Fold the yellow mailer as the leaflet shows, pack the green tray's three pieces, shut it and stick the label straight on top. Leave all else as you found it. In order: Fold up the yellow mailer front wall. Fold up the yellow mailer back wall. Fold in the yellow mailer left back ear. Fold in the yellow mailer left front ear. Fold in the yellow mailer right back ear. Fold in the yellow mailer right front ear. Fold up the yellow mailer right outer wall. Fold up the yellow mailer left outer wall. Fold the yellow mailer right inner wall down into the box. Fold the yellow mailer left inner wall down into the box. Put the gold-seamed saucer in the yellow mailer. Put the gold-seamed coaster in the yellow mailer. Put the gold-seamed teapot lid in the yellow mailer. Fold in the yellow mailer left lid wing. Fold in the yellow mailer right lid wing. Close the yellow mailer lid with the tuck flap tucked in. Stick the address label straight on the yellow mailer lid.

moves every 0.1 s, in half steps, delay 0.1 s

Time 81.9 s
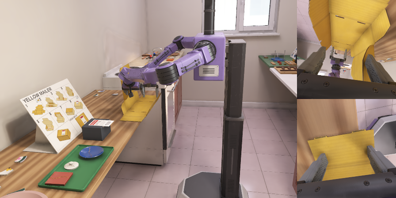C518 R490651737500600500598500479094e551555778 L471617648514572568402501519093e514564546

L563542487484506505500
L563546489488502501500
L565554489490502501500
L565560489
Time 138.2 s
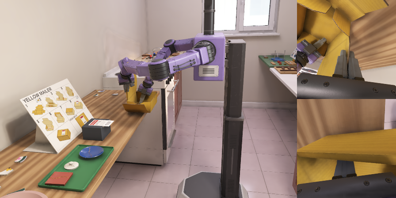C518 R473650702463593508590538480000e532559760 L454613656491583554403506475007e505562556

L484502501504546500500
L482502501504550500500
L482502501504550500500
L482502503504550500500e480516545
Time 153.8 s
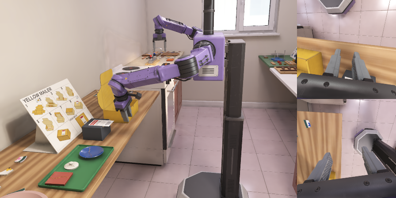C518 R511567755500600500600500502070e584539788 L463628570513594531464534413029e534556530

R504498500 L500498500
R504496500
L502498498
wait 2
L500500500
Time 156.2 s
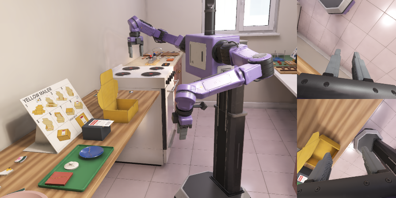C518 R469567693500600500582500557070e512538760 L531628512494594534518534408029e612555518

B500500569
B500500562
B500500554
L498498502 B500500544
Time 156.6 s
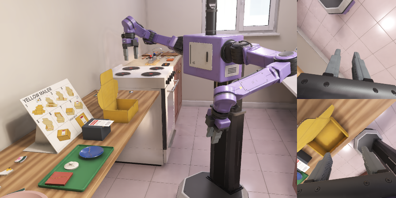C518 R464567667500600500570500572070e492538742 L560628502487594532536534413029e639555524

R500500502 B500500533
L496500500 B500500522
R500500504 B500500511
L496500502 B504500503
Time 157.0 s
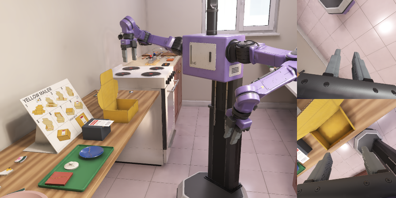C518 R463567654500600500562500579070e484538731 L576628499484594530544534417029e652555529

R500500504 B514500499
B527500499
B540500499
B550500500
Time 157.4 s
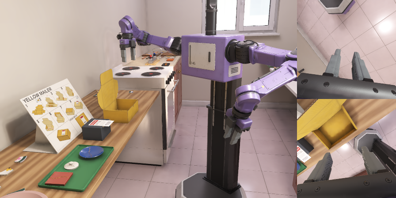C518 R460566652499600500561501579070e479539727 L573627497483594530545534417029e648555526

L494504494 B559500500
B565500500
B569500499
B571500499
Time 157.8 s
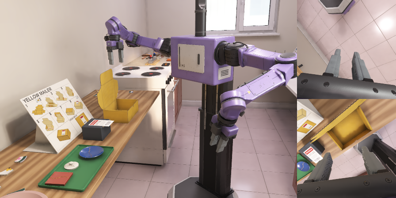C518 R442567637500600500561500579070e462539714 L555628482484594530545534417029e630555512

B570500500
B567500500
B560500500
B552500500
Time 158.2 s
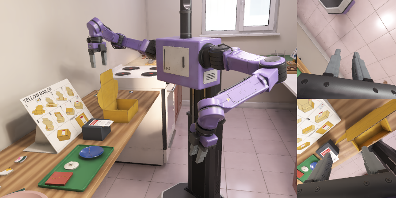C518 R419567619500600500562500579070e440539696 L532628464484594530545534417029e608555494

B542500500
B531500500
B519500500
B507500498
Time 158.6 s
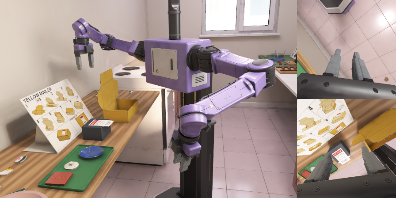C518 R405567608500600501562500579070e426539685 L518628453484594530545534417029e594555483

B501500491
B499500478
R502498504 L500498504 B500500464
R496502502 B500500452
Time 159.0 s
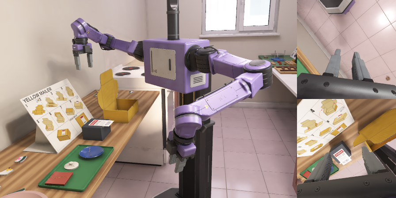C518 R405566610500600500563500577070e427538686 L514628453484594530543534416029e590555481

R494502502 L492500502 B500500442
B500500432
R502498504 L498498502 B500500425
R504498504 B500500420
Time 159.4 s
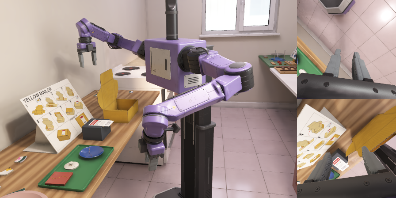C518 R406567630500600501575500567070e440539702 L489628458490594533529534411029e570555474

B500500418
B500500417
B500500419
B500500423
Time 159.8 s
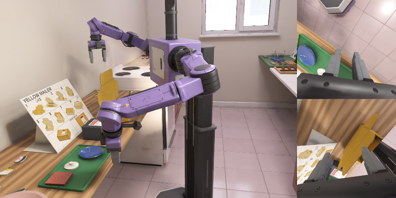C518 R415567659500600500588500548070e465539722 L457628472497594534508534406029e539556470

B500500429
B500500438
B500500448
L502500498 B500500460
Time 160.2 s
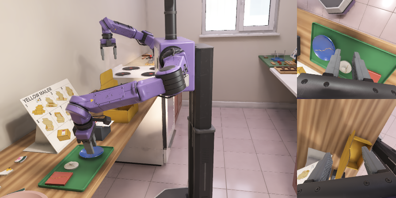C518 R429567683500600500596500529070e489539734 L432628491504594534489534407029e511556472

R498500498 B500500472
L502500496 B500500486
R498500496 L504500496
L502500496
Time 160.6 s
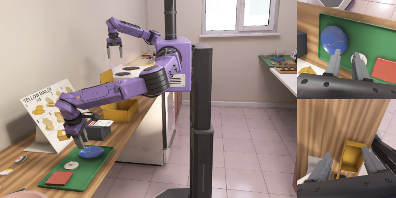C518 R436567692500600500598500521070e501539737 L422628501507594533481534408029e500555474

hold
hold
hold
L500518508
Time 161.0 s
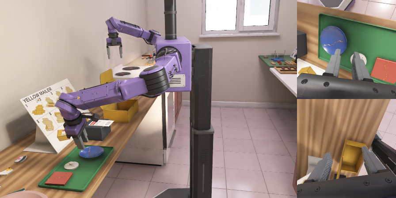C518 R435567691500600500598500521070e500538737 L423628500507594533481534408029e500555474

L499540516
L499564526500502500500
L498580532500502500497
L498584534
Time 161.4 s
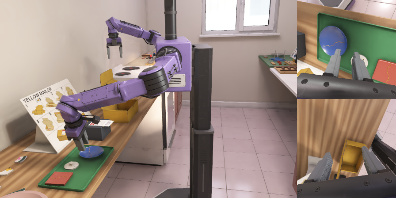C518 R435567691500600500598500521070e500538737 L423632502507594533481534408029e499556475

L498582532500502500500
L501568526
L503552520
L501532512
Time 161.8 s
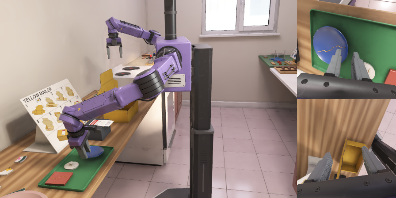C518 R435567691500600500598500521070e500538737 L422644507508594533480534408026e494559476

hold
hold
L500502500500500502474
hold
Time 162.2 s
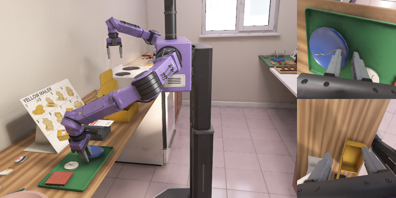C518 R435567691500600500598500521070e500538737 L422648508508594533480534408026e493560477

hold
hold
L502502500
L502490502
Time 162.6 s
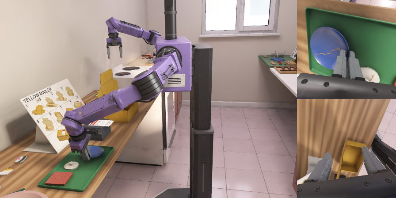C518 R435567691500600500598500521070e500538737 L422648508507594534480535408009e493560477

L504474506
L505450512
L505428518
L505406520
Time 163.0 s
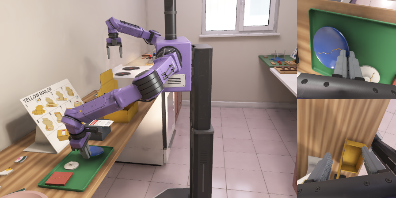C518 R435567691500600500598500521070e500539737 L423645509507594534480535408007e494559476

L503392518
L503394514
L501408510
L502436506
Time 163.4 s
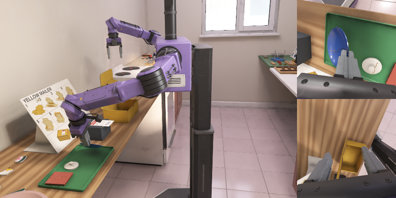C518 R435567691500600500598500521070e500538737 L423631511507594533480534408004e498556475

hold
hold
hold
L500498500
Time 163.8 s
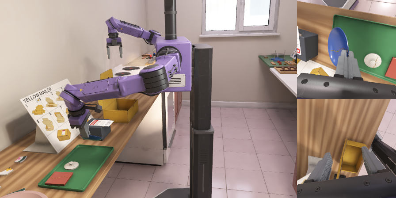C518 R435567691500600500598500521070e500538737 L423623512507594533480534408004e500554474

hold
L502494502
L501476512
L501452526
L504424548
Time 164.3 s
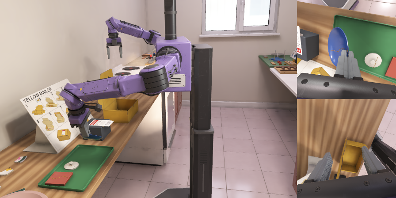C518 R435567691500600500598500521070e500538737 L424621513507594533480534408004e500554474

L508408571
L517414597
Re500498500 L526434619e482498505
L535460636
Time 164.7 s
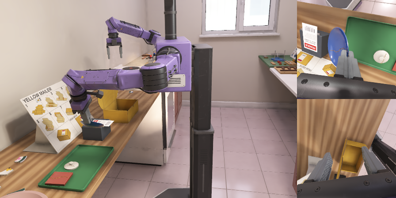C518 R435567691500600500598500521070e500538737 L425608526507594533480534408004e499552474

L541480644
L543492646502500498500
L543496648
L545498648
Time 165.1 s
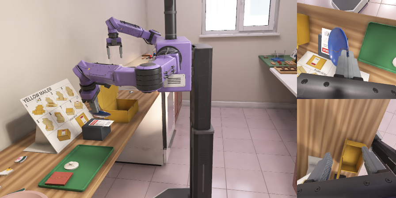C518 R435567691500600500598500521070e500538737 L431606544507594533480533408004e495553476

L545498648
L545500648e418508542
L545498648
L545500648
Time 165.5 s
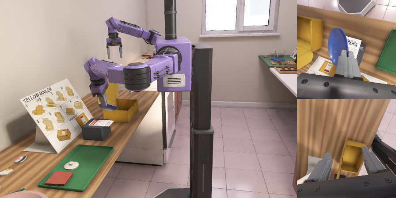C518 R435567691500600501598500521070e500538737 L438606569508594533480534408004e481553482

L543500648
L538502650e395504587
L534504650e395502601
L528506652e398504613
